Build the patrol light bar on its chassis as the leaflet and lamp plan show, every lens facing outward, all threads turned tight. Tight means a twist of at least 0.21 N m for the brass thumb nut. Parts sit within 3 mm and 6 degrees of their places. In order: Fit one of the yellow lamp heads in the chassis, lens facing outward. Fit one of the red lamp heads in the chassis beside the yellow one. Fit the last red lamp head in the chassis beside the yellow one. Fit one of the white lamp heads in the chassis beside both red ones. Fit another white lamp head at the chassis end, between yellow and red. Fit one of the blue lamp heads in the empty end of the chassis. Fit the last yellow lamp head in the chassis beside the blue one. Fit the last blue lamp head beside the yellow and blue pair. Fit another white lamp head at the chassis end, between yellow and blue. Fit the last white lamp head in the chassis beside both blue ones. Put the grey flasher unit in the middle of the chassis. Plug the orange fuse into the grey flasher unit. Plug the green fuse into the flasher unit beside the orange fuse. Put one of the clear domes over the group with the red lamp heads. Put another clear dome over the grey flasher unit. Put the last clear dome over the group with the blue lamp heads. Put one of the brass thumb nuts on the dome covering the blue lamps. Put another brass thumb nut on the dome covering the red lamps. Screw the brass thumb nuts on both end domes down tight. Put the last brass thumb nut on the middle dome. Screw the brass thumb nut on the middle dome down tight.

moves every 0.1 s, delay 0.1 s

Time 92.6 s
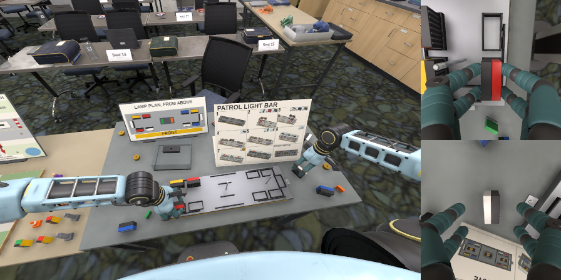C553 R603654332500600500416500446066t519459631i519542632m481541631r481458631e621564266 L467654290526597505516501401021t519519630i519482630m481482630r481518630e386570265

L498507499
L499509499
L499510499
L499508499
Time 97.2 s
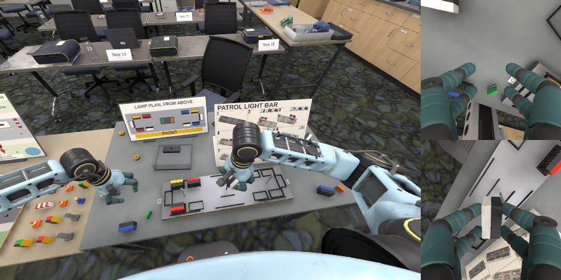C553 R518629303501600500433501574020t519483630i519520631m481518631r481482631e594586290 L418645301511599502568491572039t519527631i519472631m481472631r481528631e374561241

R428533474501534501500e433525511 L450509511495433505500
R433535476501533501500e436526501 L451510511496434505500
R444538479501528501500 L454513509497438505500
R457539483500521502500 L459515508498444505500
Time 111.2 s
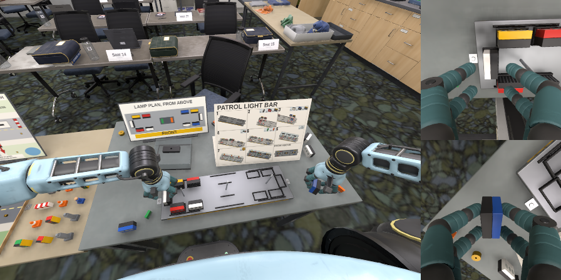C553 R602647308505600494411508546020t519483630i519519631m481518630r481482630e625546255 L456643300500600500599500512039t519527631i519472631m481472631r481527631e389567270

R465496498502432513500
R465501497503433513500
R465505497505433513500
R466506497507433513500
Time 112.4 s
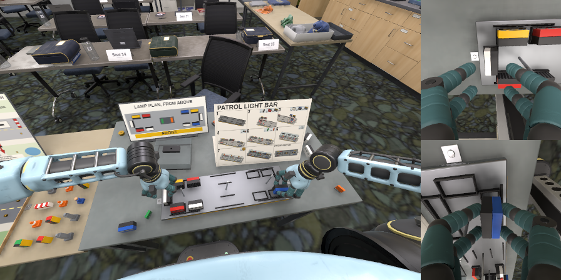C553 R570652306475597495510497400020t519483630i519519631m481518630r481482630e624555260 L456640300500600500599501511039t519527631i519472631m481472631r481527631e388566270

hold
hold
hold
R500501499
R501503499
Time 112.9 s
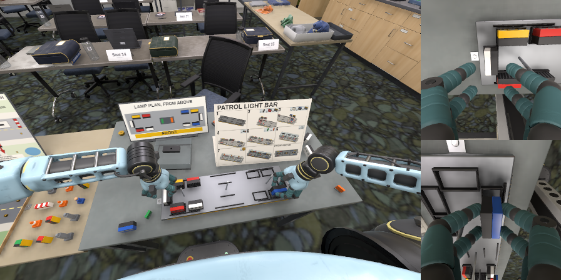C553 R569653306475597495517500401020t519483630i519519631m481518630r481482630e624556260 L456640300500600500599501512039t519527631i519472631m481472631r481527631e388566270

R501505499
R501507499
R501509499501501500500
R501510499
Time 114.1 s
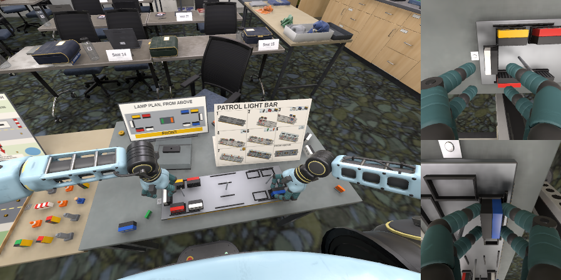C553 R570658306475597496516500401021t519482630i519519631m481519630r481482631e623559261 L456639300500600500599501512039t519527631i519472631m481472631r481527631e388566270

Rt500497500i500503500m500503500r500497500 L499438499
R500496499t500495500i500505500m500505500r500495500 L499422499
R500488499t500492500i500507500m500507500r500492500 L499413499e497464501
R500473499r500494500 L500412498
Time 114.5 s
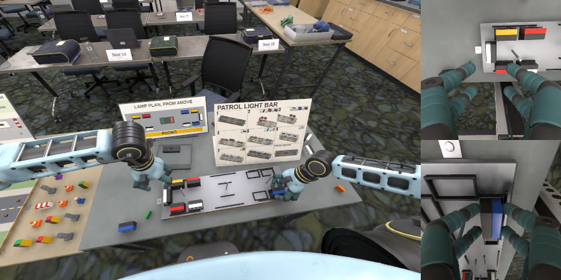C553 R570658306475597496516500401029t519478631i519523631m481523631r481478631e623559261 L456618300500600500599500512039t519527631i519472631m481472631r481527631e386559269

R499460499i500503500 L500417498
R499449499 L499434498
R499446499e504474483 L499453498
R499454498 L499473498
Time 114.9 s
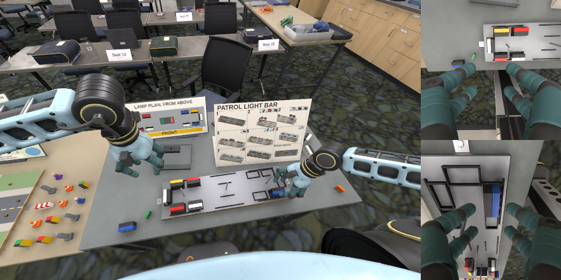C553 R570645306475597497516501401038t519473631i519527631m481528631r481473631e624552258 L456593300500600500599500512039t519527631i519472631m481472631r481527631e386548269

R499466498
R499480498499499501500 L500495499
hold
hold
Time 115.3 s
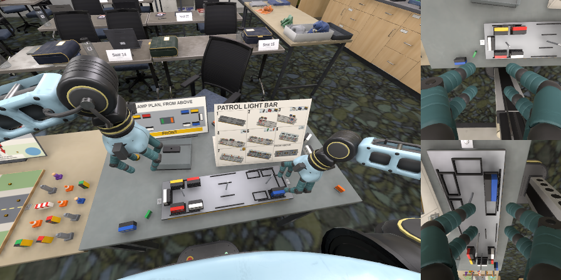C553 R570634306475597496516500401038t519473631i519527631m481528631r481473631e625546254 L456588300500600500599500511039t519527631i519472631m481472631r481527631e387545270

hold
hold
hold
B503495500
B508487500
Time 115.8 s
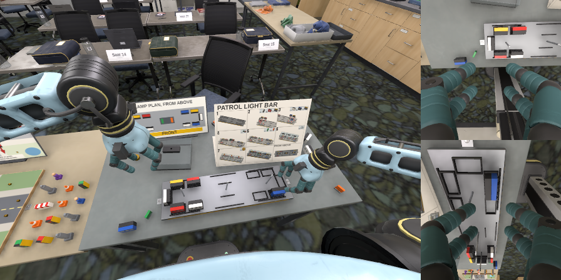C553 R570634306474597496516500401038t519473631i519527631m481528631r481473631e625545254 L456588300500600500599501511039t519527631i519472631m481472631r481527631e387545270

B513478501
B518470501
B524462501
B528456500
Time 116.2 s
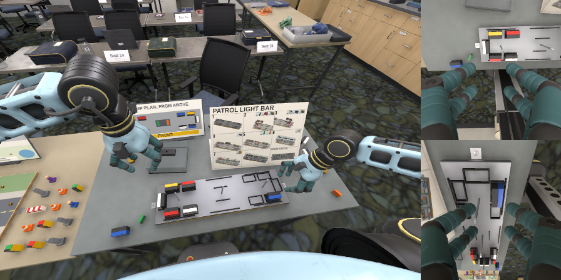C553 R570633306475597496516500401038t519473631i519527631m481528631r481473631e626546255 L456588301500600500599500511039t519527631i519472631m481472631r481527631e388545271

B530451501
B533447501
B535444501
B535442501
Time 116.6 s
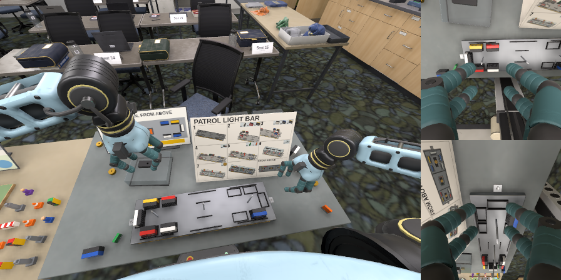C553 R570634306474597496516500401038t519473631i519527631m481528631r481473631e625546254 L456588301500600500599500512039t519527631i519472631m481472631r481527631e387545270

B535443501
B534445501
B532449501
B528454501
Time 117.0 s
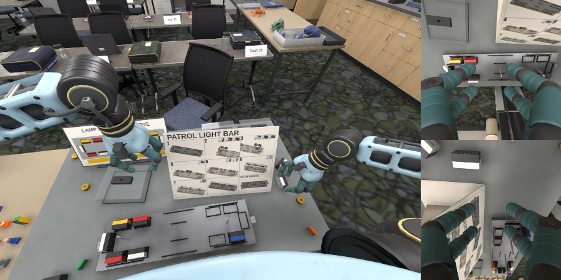C553 R569634306474596496516500401038t519473631i519527631m481528631r481473631e624545253 L456588300499600499599501512039t519527631i519472631m481472631r481527631e386545270

B525460501
B521466501
B516474501
B510484500
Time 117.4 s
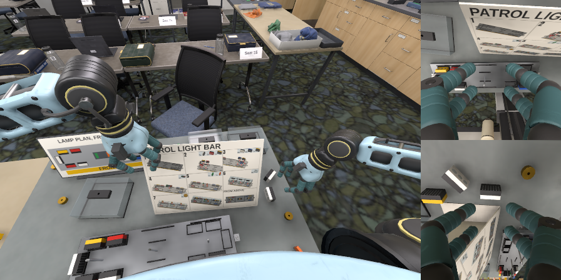C553 R569634305474597496516500401038t519473631i519527631m481528631r481473631e624545253 L455588300499600500599501512039t519527631i519472631m481472631r481527631e386545269

B504493500
hold
hold
hold
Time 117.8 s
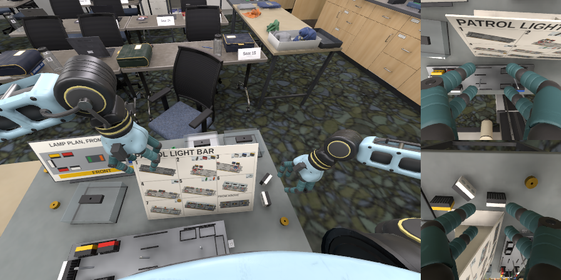C553 R569634305474597496516500401038t519473631i519527631m481528631r481473631e624545253 L455588300499600500599501512039t519527631i519472631m481472631r481527631e386545269

hold
hold
hold
hold
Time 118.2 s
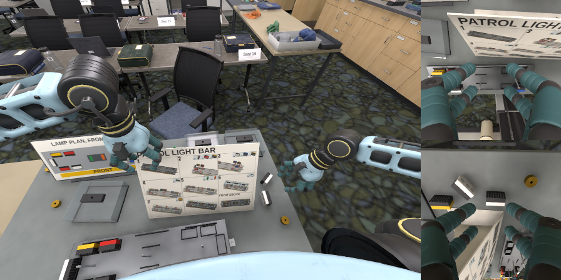C553 R570634306474597496516500401038t519473631i519527631m481528631r481473631e625546254 L456588300499600500599501511039t519527631i519472631m481472631r481527631e387545270

hold
hold
hold
hold
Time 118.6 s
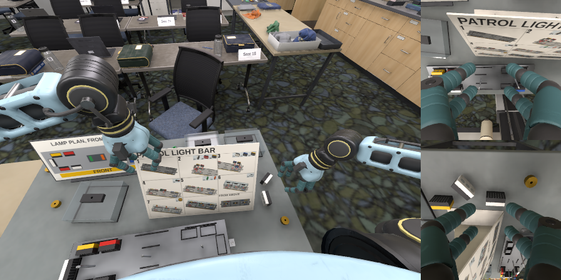C553 R570634306474597496516500401038t519473631i519527631m481528631r481473631e625545254 L456588300500600500599500511039t519527631i519472631m481472631r481527631e387545270

R497502504498506499500t500496500i500504500m500504500r500496500
R493506510495514497500t500486500i500514500m500514500r500486500
R486512520490527493500r500486500
R480518530485540489500
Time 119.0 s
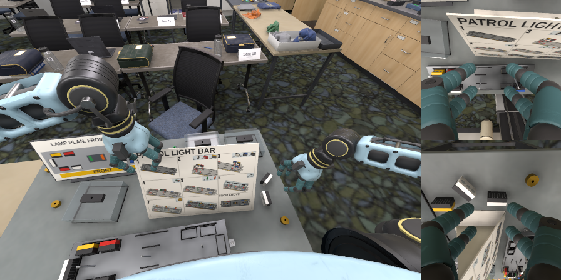C553 R569634307475597495511498401047t519468631i519531631m481532631r481469631e625547255 L456588300499600500599501512039t519527631i519472631m481472631r481527631e387545270

R474524539483551485500
R470527545482559482500
R468528547484562479500
R467528547486563477500e448549557
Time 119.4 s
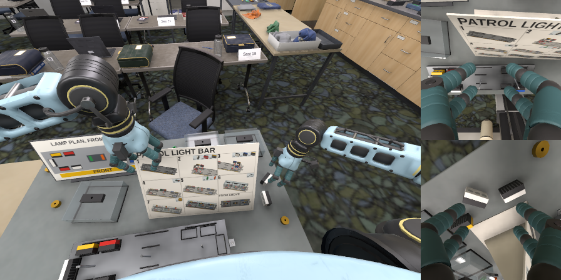C553 R562642319484598487459481411066t519459631i519541631m481541631r481459631e619565271 L456588300499600500599501511039t519527631i519472631m481472631r481527631e387545270

R469526544489560477500
R471524540491555477500
R477518532494544481500
R484513522497531486500
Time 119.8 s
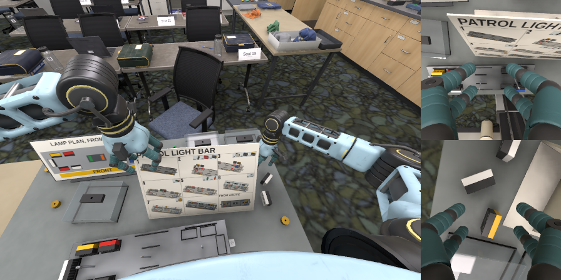C553 R553651334497597477408488462066t519459631i519541631m481541631r481459631e602580288 L456588300499600500599501511039t519527631i519472631m481472631r481527631e387545270

R491507512499518491500
hold
hold
hold
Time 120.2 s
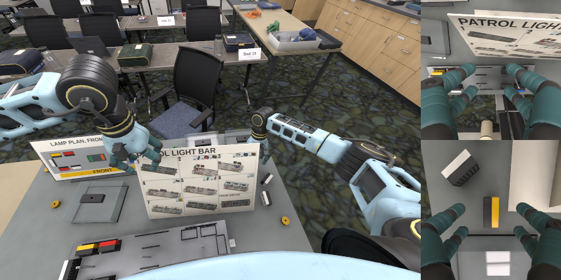C553 R549654339503596473401500489066t519459631i519541631m481541631r481459631e592583294 L456588300500600500599501512039t519527631i519472631m481472631r481527631e387545270

hold
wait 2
R501500499
hold
hold
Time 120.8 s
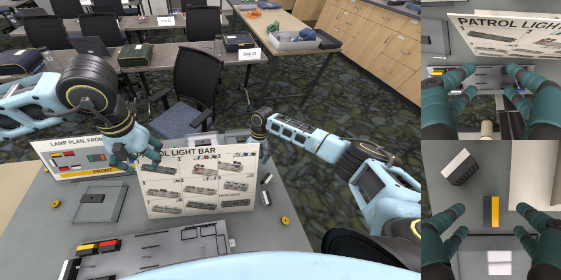C553 R549654340503597474401500490066t519459631i519541631m481541631r481459631e592583294 L456588300500600500599500512039t519527631i519472631m481472631r481527631e387545270

hold
hold
R500503498t500513500i500488500m500488500r500512500
R499508497
R499515496t500512500i500488500m500488500r500512500
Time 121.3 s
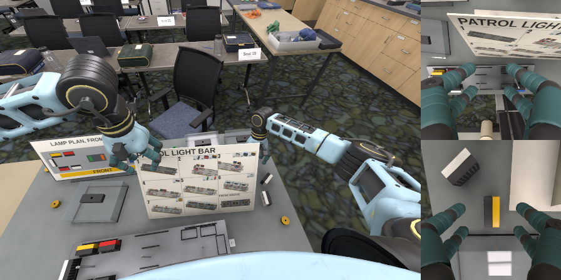C553 R549655340503597474401500490062t519462631i519539631m481540631r481460631e592583294 L456588300500600500599500512039t519527631i519472631m481472631r481527631e387545270

R499521496t500512500i500488500m500488500r500512500
R500521497t500511500i500488500m500488500r500512500
R500517498t500511500i500488500m500488500r500512500
Rt500501500i500496499m500497499r500503499
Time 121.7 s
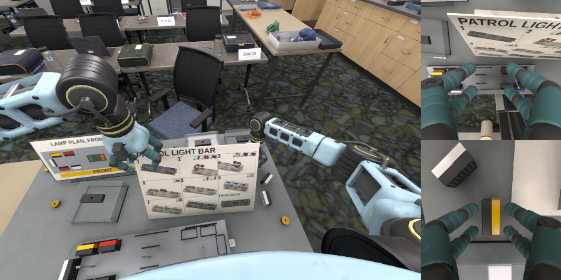C553 R549661339503596474401500490029t519478631i519524631m481524631r481476631e590586294 L456588300500600500599500512039t519527631i519472631m481472631r481527631e387545270

Rt500505498i500491497m500492497r500508497
R500502498t500510496i500484494m500486495r500514495
R500501499t500513496i500481493m500483494r500518494
Rt500512496i500482493
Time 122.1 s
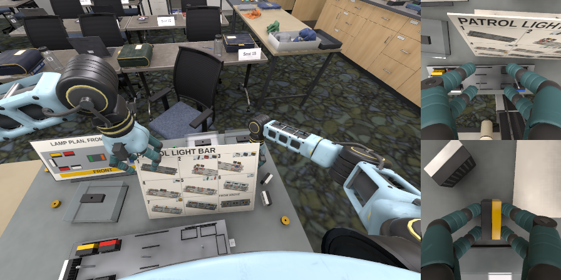C553 R549663339503596474401500489021t519482630i519519631m481519630r481481630e590586294 L456588300500600500599500512039t519527631i519472631m481472631r481527631e387545270

Rr500516494
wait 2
R503494498501503500500
R506485496502508500500
R512470494503516500500
R517456490503524499500
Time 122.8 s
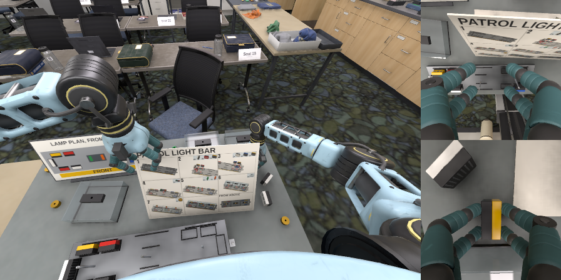C553 R549662338502597475400500493020t519482630i519519631m481519630r481482630e591586293 L456588300500600500599500511039t519527631i519472631m481472631r481527631e387545270

R520445483504533499500
R521441476504540499500
R521446467503547500500e547465464
R520456462502552501500e545460459
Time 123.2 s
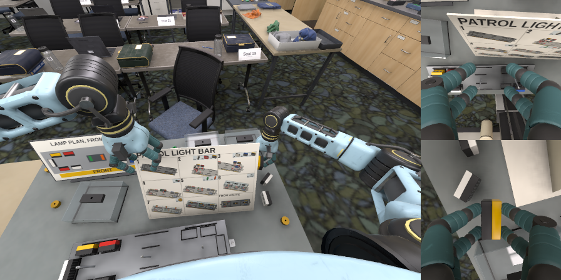C553 R555646334496598480403501526020t519482630i519519631m481519630r481482630e604579285 L456588300500600500599500512039t519527631i519472631m481472631r481527631e387545270

R520470459500556502500
R521481459498557504500
R521490462497554505500
R520495467496549505500
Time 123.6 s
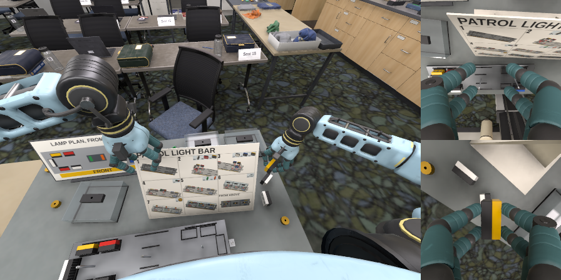C553 R562635322485598489436498577020t519482630i519519631m481519630r481482630e619565271 L456588300500600499599500512039t519527631i519472631m481472631r481527631e387545270

R516498475496538505500
R511499483497527504500
R506499490498515503500
hold
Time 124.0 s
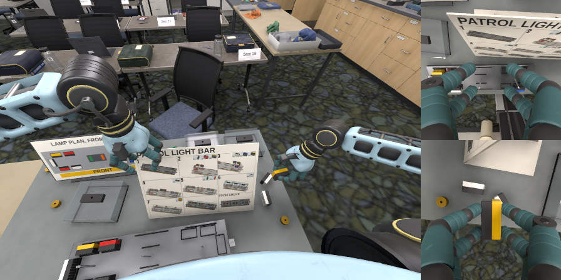C553 R567634314476597496478499598020t519482630i519519631m481519630r481482630e624552260 L456588300500600500599501512039t519527631i519472631m481472631r481527631e387545270

hold
hold
R500499499
hold
B497502500
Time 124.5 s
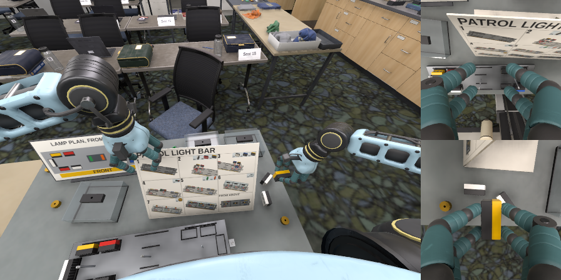C553 R568634312474596496484500599020t519482630i519519631m481519630r481482630e624550258 L456588300500600500599501511039t519527631i519472631m481472631r481527631e387545270

B486506500
B472513499
B460519499
B453523499
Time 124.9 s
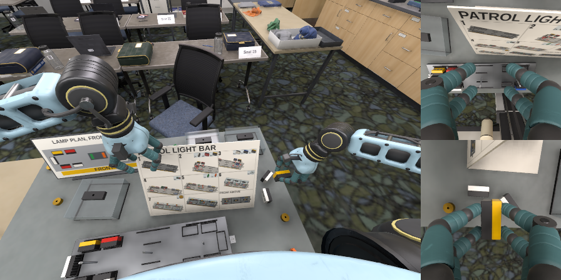C553 R567634311474596495484500599020t519482630i519519631m481519630r481482630e623549255 L455589299499600499599501512039t519527631i519472631m481472631r481527631e386545266

B449524499
B451523499
B458520499
B470514499
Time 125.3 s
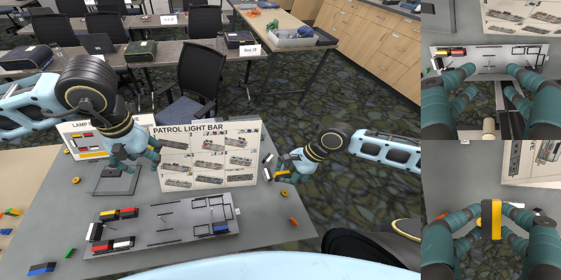C553 R568633313474597497484499599020t519482630i519519631m481519630r481482630e625550260 L456588300500600500599500512039t519527631i519472631m481472631r481527631e387545272

B483508499
hold
hold
hold
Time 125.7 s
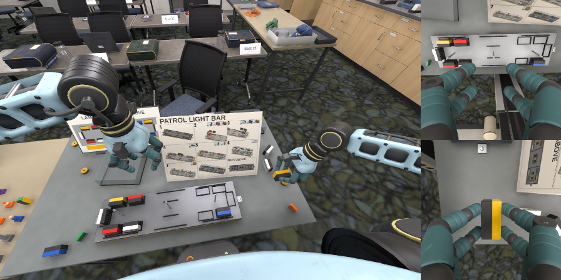C553 R568633313474597497484499599020t519482630i519519631m481519630r481482630e625550260 L456588301500600500599500511039t519527631i519472631m481472631r481527631e387546272

hold
hold
hold
hold
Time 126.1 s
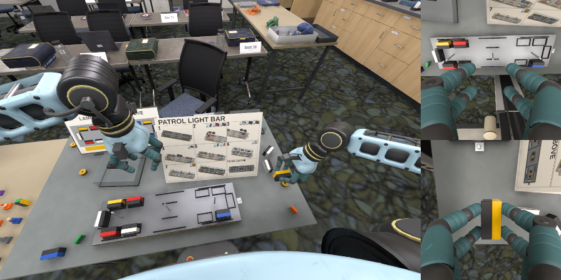C553 R568634312474596496484500599020t519482630i519519631m481519630r481482630e624550258 L456588300499600499599501512039t519527631i519472631m481472631r481527631e387545269

hold
hold
R492502499 L493504496500503500500t500512500i500488500m500488500r500512500
R481505497 L485510490500507501500t500514500i500486500m500486500r500514500
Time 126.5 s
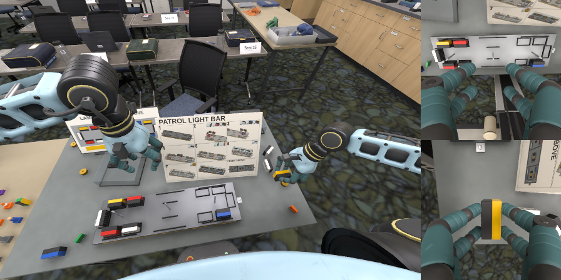C553 R568633313474596496484500599020t519482630i519519631m481519630r481482630e624550258 L456588300500600500599501512039t519527631i519472631m481472631r481527631e387545270

R463511495 L470520483500514501500
R446516495 L456530477500520502500
R431521494 L445539472499525502500r500503500
R422523494 L438544468498528503500
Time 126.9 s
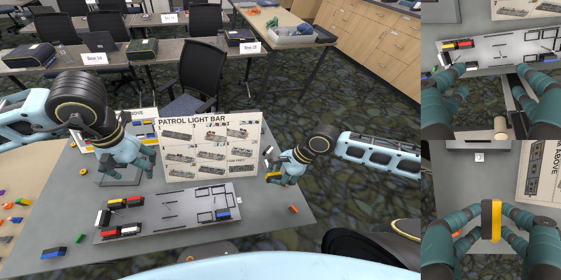C553 R558637312474596496484500599020t519482630i519519631m481519630r481482630e622557263 L448594296498600500600502498065t519541631i519460631m481460631r481540631e381548262

R417525494 L435546465498530503500
R417525494 L433547464498531503500
R421524493 L433547464498532503500
R428522494e447545529 L434546464497532503500
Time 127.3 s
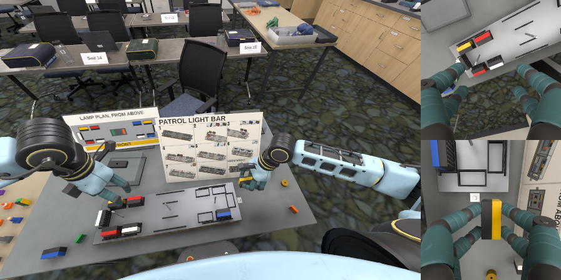C553 R532646310474597495484501599020t519482630i519519631m481519630r481482630e612579275 L427609286496600499594504466066t519541631i519459631m481459631r481541631e372553236

R443517495 L434546464497531503500
R460512497 L434546464497531503500e511489440
R478506498500500500500 L434547465497531503500
L435546464497532503500
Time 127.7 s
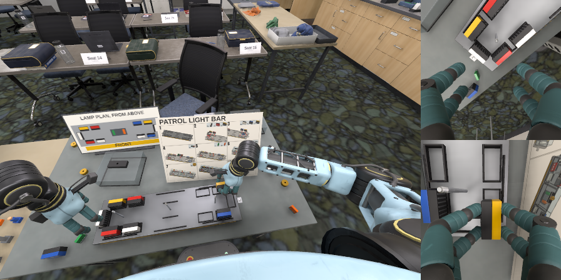C553 R512652309475597496484500599020t519482630i519519631m481519630r481482630e597592283 L405625275493600498576504435066t519541631i519459631m481459631r481541631e374550211

R498500499 L435546465497532503500
L435546465497531503500
L437544467497530503500e503494494
L443540470497527503500e501500498
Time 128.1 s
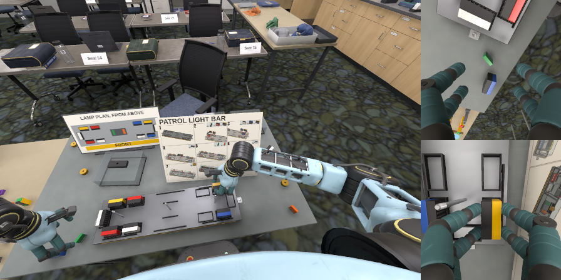C553 R509653309475597495484500599020t519482630i519519631m481519630r481482630e594593284 L383641264490599497548502412066t519541631i519459631m481459631r481541631e377546201

L455531476497522503500
L469522483498515502500
L483511491
L493505496500504501500
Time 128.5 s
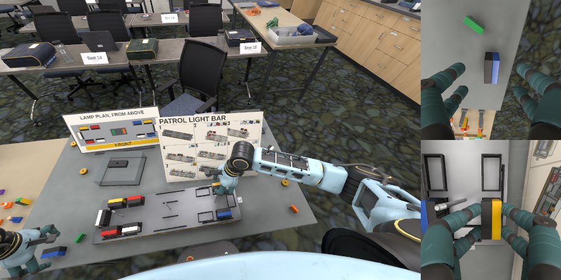C553 R509652309475597496484500599020t519482630i519519631m481519630r481482630e595593284 L367652255487599497522500403066t519541631i519459631m481459631r481541631e378545201

hold
hold
hold
hold
